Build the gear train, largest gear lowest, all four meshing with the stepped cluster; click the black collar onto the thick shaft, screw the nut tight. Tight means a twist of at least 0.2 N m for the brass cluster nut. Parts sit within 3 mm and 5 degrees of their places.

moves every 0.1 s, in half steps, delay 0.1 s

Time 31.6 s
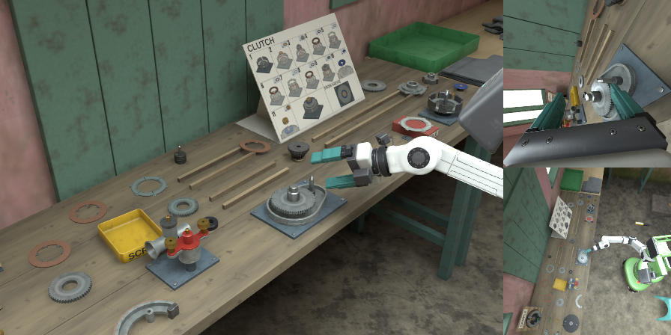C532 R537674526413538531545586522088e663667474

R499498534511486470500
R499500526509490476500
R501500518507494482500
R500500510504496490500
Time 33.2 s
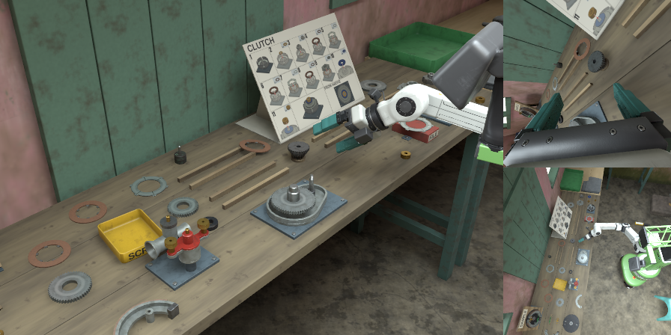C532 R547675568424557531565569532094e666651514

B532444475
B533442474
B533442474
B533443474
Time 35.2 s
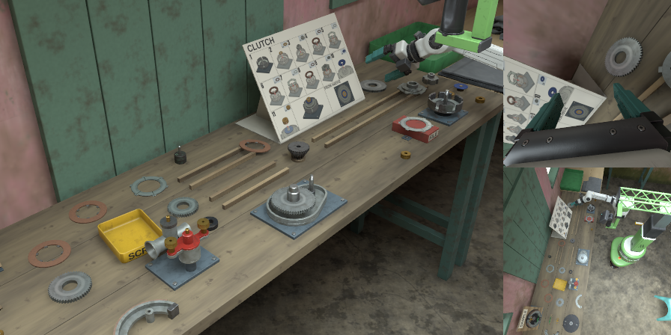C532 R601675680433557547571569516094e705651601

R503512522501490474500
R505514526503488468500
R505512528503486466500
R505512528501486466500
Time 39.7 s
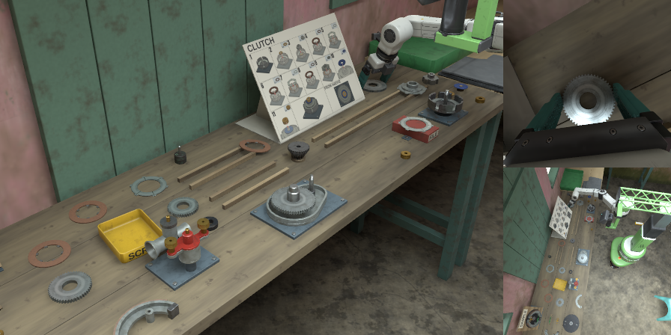C532 R604699705481591536589500546093e672629626

R505448482500494500500
R513426460500488500500
R518422435500480500500
R521422421500476500500
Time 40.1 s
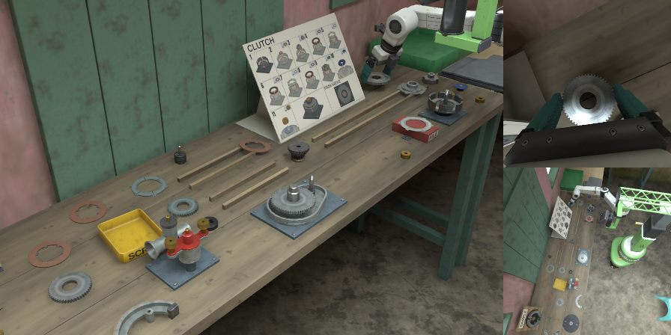C532 R606688699479591535586500552093e679624626

R521428417498476500500
R517442427498480500500
R514456445500484500500
R507476470
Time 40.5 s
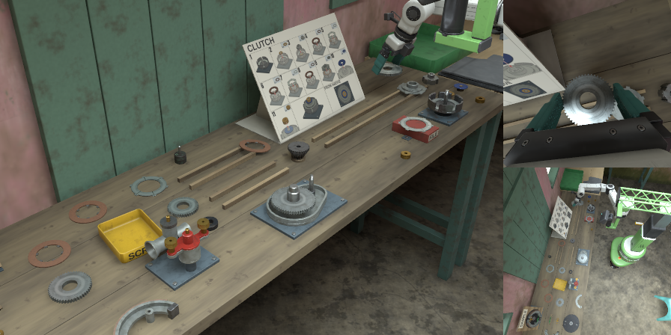C532 R610675683474591531576500565093e694617622

hold
hold
hold
hold
B499504501
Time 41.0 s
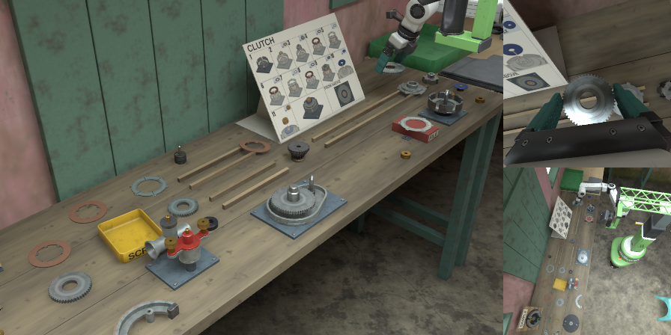C532 R611673681473591531575500566093e697616620

B498510504
B497517507
B496524509
B494531511
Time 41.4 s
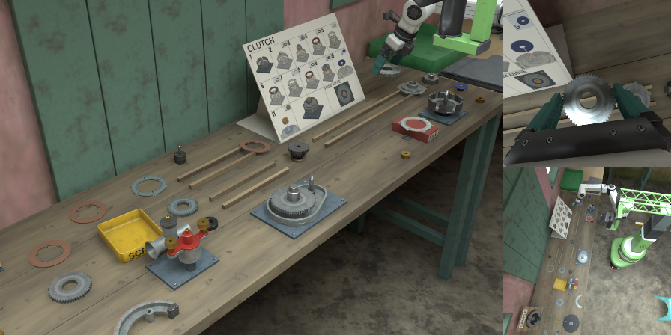C532 R606673676473591530574500567093e693616617

B492537514
B491542516
B491547518
B490551520
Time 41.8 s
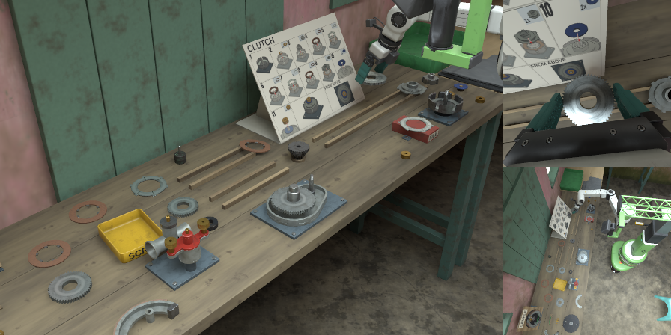C532 R589673658472591529571500570093e678616602

B489554521
B488557522
B488559523
B488560523
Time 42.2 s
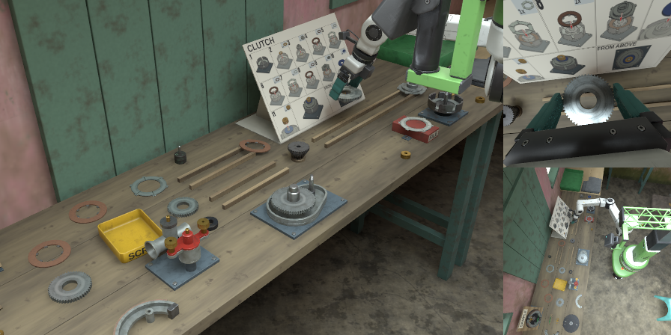C532 R564673629470591527566500575093e657616579

B488560523
B488559522
B488558522
B488555521
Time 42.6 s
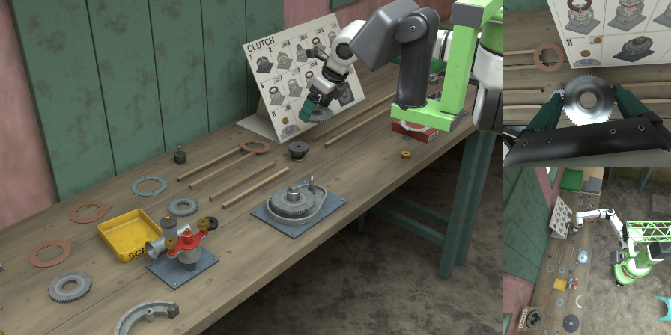C532 R538673595468591525561500579093e635616552

B489552520
B490548518
B492543517
B493537515
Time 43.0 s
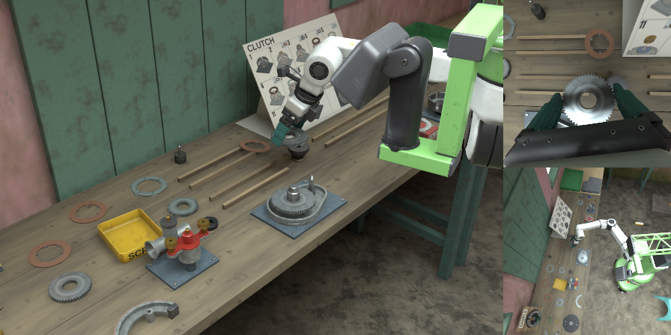C532 R519673564467591523556500583093e617616527

B494531512
B495525509
B496519507
B498512505
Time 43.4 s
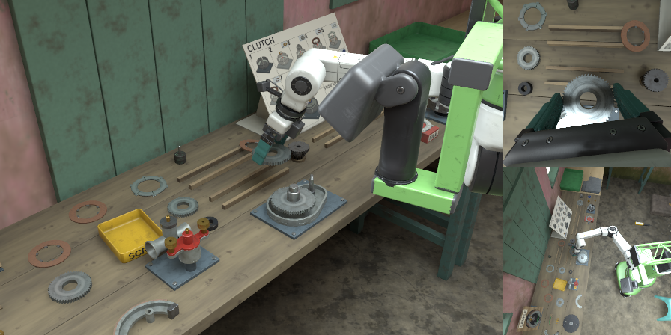C532 R507673545466591522553500585093e607616511

hold
hold
hold
hold
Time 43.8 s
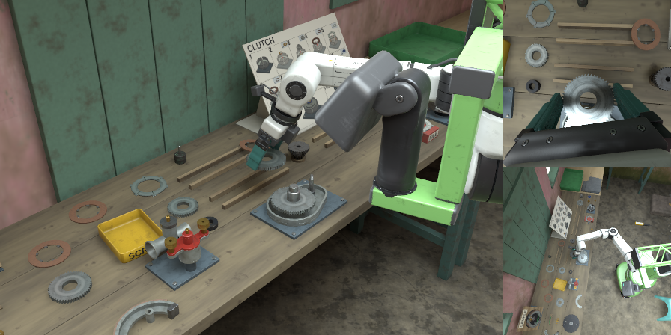C532 R505673541465591521552500585093e605616508

R515494481500494500500
R531492461500486500500
R544492440500478500500
R550496430498474500500
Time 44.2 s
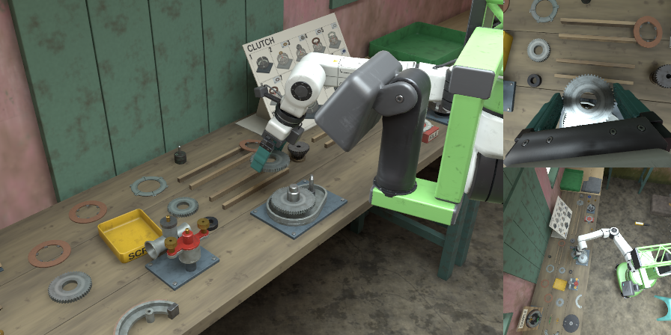C532 R508672537464591520548500588093e609616507

R552504430498474500500
R546512440498478500500
R529520461500486500500
R513524482500492500500
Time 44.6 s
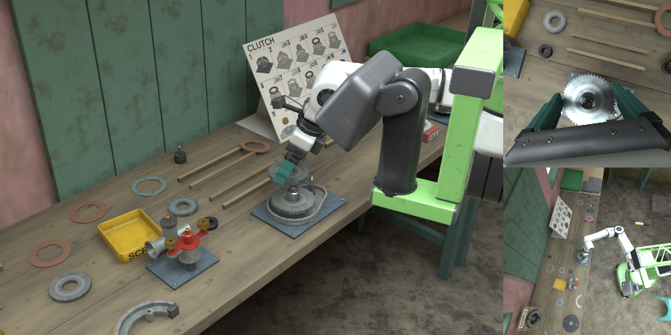C532 R518674523461591513532500595093e622618503

R504518494
hold
hold
R500498500
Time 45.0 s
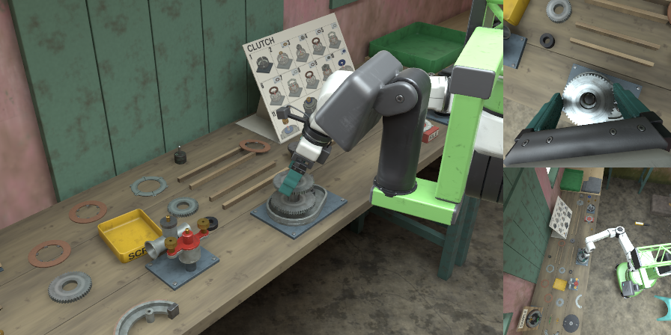C532 R520678521461591511528500596093e624620502

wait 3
R500500500
R500504500
R502508500
R502508500
R502508500
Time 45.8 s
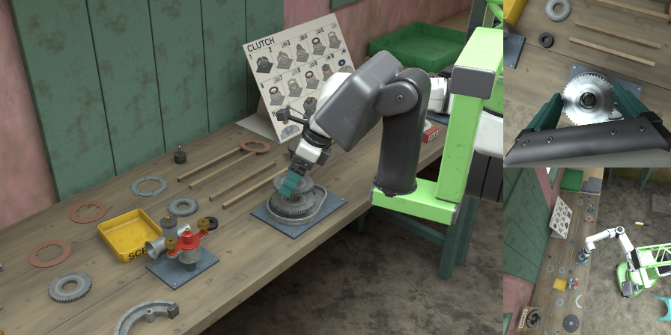C532 R520679521461591511528500596093e624621501

R500508498
R500508498
R500508500
R500510500
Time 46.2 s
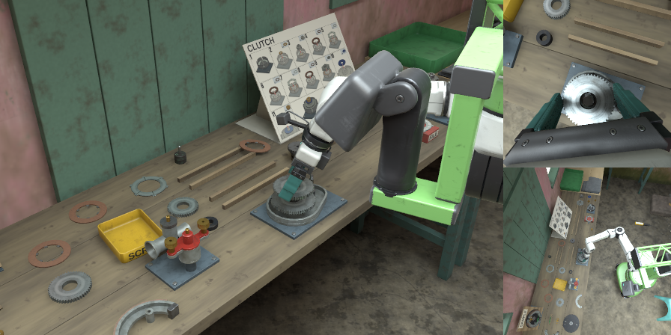C532 R520681521461591511528500596093e624622501

R500510500
R502508500
R502508500
R502510500
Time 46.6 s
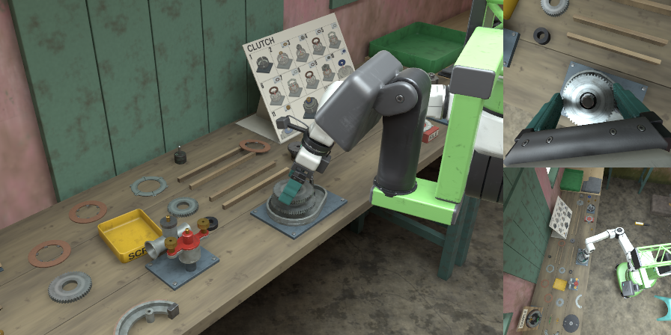C532 R520684521461591511528500596093e624624501

R500510500
R500508500
R500508498
R500508498
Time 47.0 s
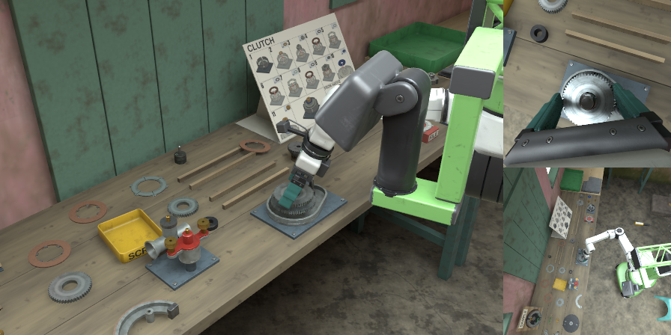C532 R520686521461591511528500596093e624625501

R500508500
hold
hold
hold
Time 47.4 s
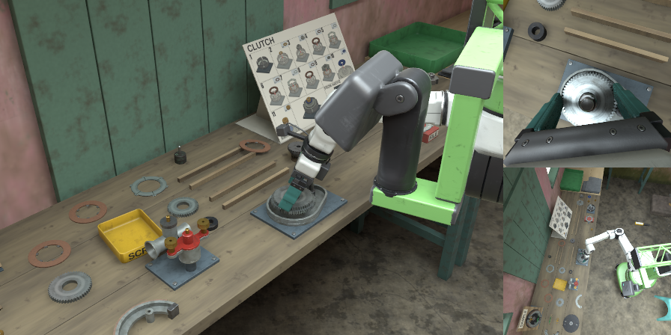C532 R520688521461591512528500596093e624626500

hold
R502500500500500500510
hold
R500492498
R496466498
R486440492
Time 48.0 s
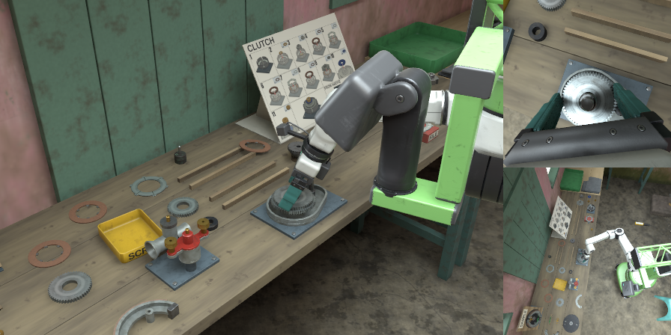C532 R520687521461591511528500596094e624626500

R463426479500500502500
R439430466502500506497
R420446455502500508500
R410466451502500508500
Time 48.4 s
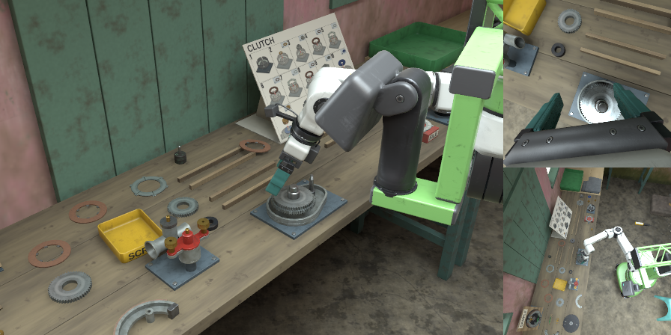C532 R510673516458590512528500596094e619619504

R404480447502500508500
R404488445502500508500
R404494445502500510500
R402496447502500510500
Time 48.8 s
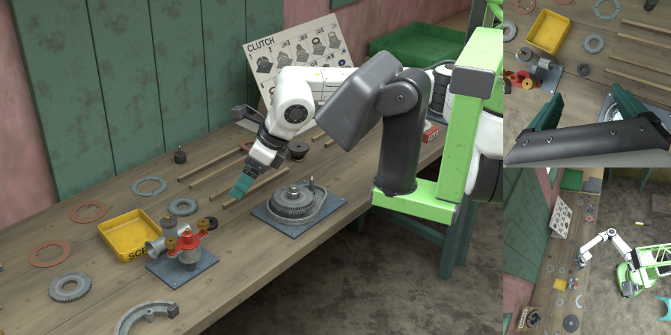C532 R490669504454587514528500596091e601617508

R402494447502500510500e404512499
R402494447502500508500
R404494445504500508500
R404494445504500510500
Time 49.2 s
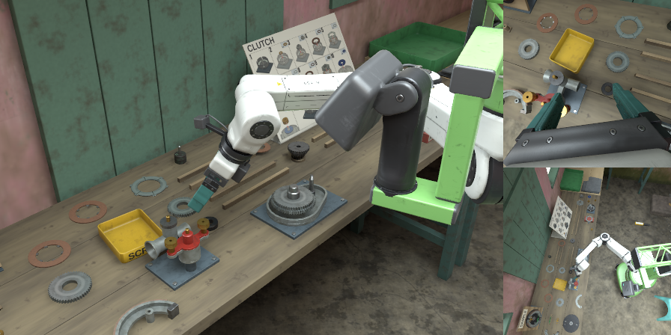C532 R469668493448584515528500596091e581618509

R404494445502500510500
R404494447502500510500
R404494447502500510500
R404494445502500510500
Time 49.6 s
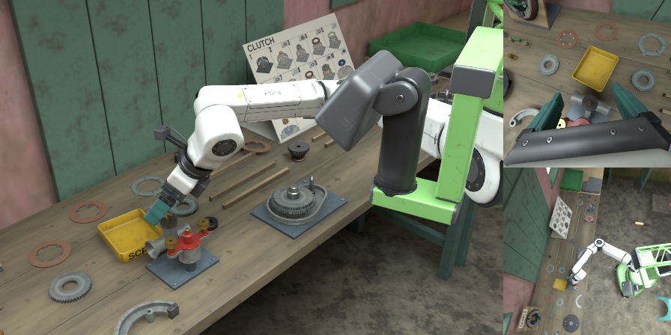C532 R448667481443580517528500596091e561619505

R404494445504500510500
R404496447504500510500
R404504447502500508500
R406516449502500508500
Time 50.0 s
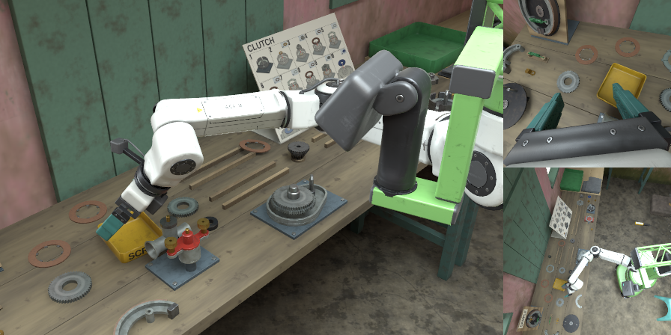C532 R428666470438576518529500596091e541619496

R412534451502500508500
R425554459502500508500
R445578470502500506500
R467588481502500504500
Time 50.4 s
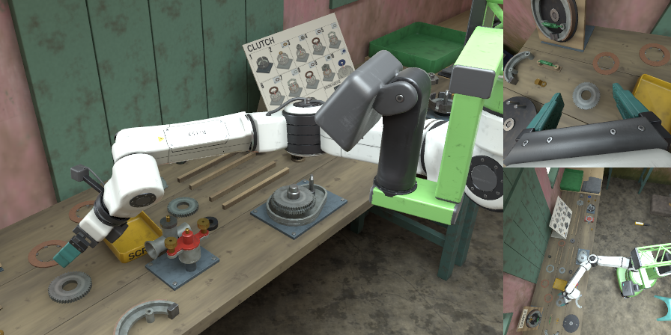C532 R410675460434573519529500596091e526623483

R486576492
R496554500
R502528502500500502500
R502510502
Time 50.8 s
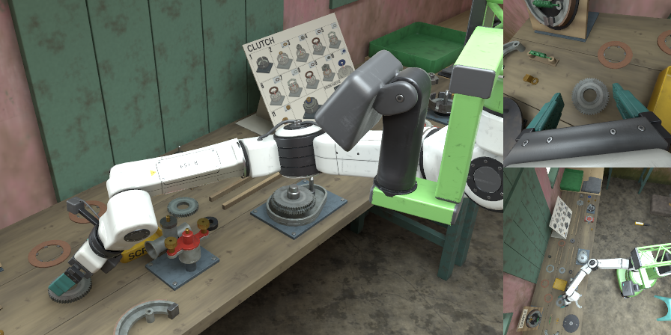C532 R407690458433572520529500596091e522631476

hold
hold
R500500500
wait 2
R488514504
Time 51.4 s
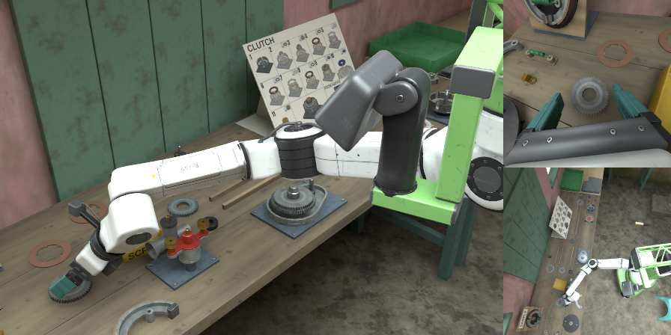C532 R407691458433571520529500596091e522632476

R478530509
R480536509
R488526506
R496514502
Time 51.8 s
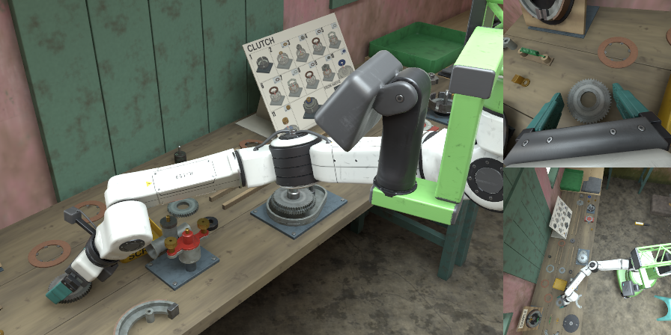C532 R403696460433572520529500596091e520634472

R500506500
hold
R500500500500500500460
R500498500500500500460
R500498500500500500460
hold
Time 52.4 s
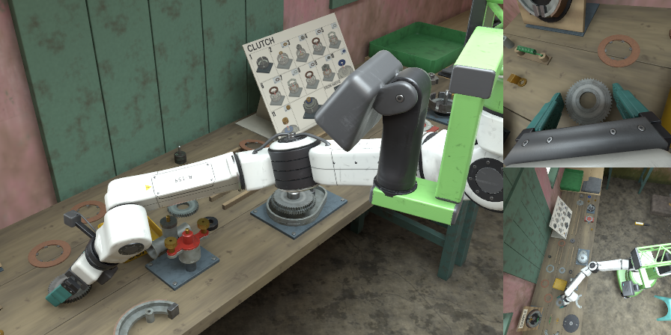C532 R403698460433571520529500596091e519635471

hold
R500498500500500500460
R500498500500500500490
R500498500500500500490
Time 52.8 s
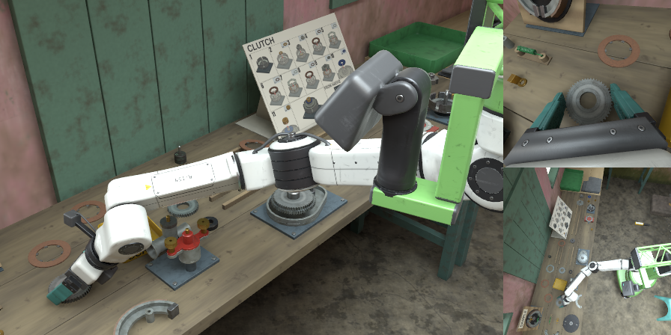C532 R403698460433572520529500596083e519635471

R500498500500500500490
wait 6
R500498498
hold
hold
hold
R506472500500498500500
R516446499500496500500
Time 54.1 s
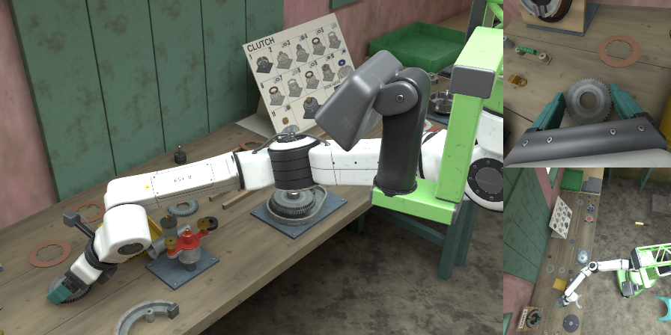C532 R403698460433572520529500596083e519635471

R536424501500490500500
R556418498500484500500
R570414500500480500500
R574418497500478500500
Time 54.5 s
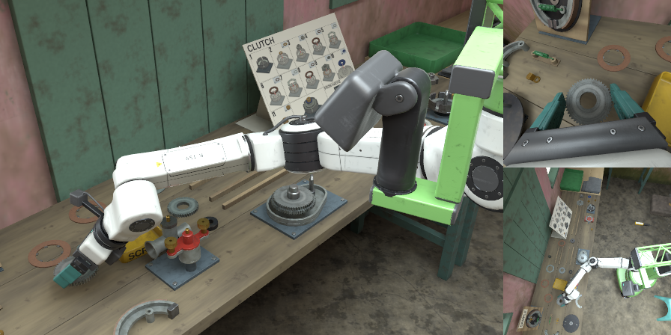C532 R410684460432572515522500598083e526630481

R576422497500476500500e568462564
R574426497500478500500e566462556
R564438498500482500500e556470542
R546454496500486500500e541478529
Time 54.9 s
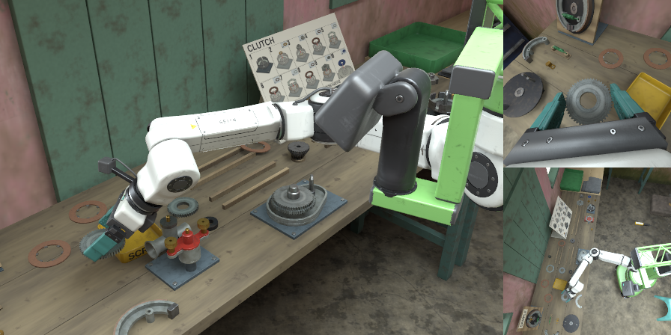C532 R426668459430571504506500600083e540622495

R524474499
hold
hold
hold
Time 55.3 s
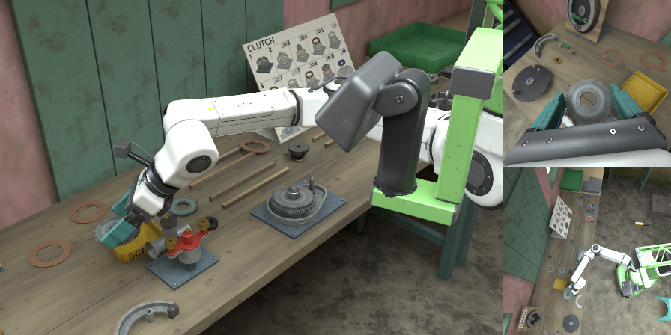C532 R432662459430572500500500600083e546619498

B499499499
R500498498500498500500 B496495490
R502496500 B489487474
B481478457
